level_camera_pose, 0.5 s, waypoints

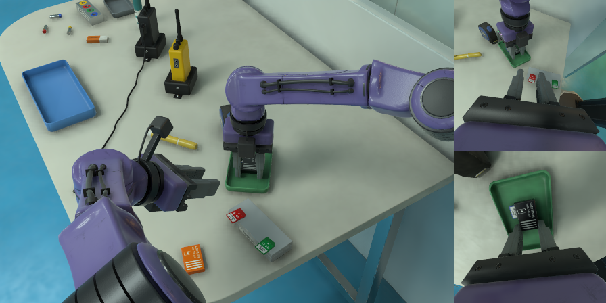R 19 753 718, 1 100 -1, 99 -1 -14, 34. L -63 625 571, 60 60 53, 67 0 -75, 29. Camera 771, -3 70 72, 100 4 0
R505688429501600499599499486034 L484656393560560553567500425029

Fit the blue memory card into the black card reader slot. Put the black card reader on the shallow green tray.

R505688429501600499599499486049
